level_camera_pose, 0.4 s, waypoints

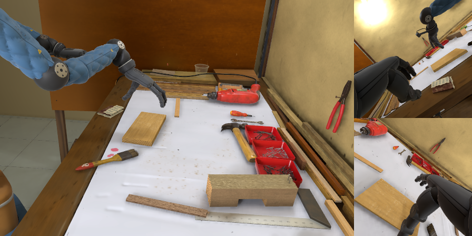R -99 431 1058, 0 100 -1, 99 0 -15, 96, tips 17 -30 112, 31 123 113, 6 124 114, -20 124 110. L -376 396 1282, 52 85 -5, -85 53 8, 40, tips 17 -19 124, 26 -75 124, 6 -75 124, -15 -76 121. Camera 553, 3 42 91, 100 -6 0
R475608514500600499599500485096t500500500i500500500m500500500r500500500 L406599570552585495415553508040t500500500i500500500m500500500r500500500

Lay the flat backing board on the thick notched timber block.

R476609517500600499598500482096 L406600573554584493417555510040
